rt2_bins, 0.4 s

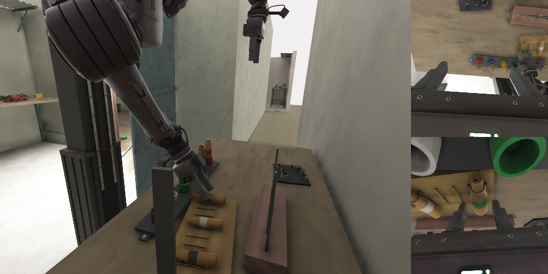R 325 13 45, 58 6 -81, -11 99 0, 43. L 398 292 449, 0 0 -100, 0 -100 0, 110. Base. Camera 505 -512 379, -33 90 -28, 94 34 2

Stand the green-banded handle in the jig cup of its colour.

0 127 128 117 128 128 128 154 128 128 128 128 128 128 0 128 128 128
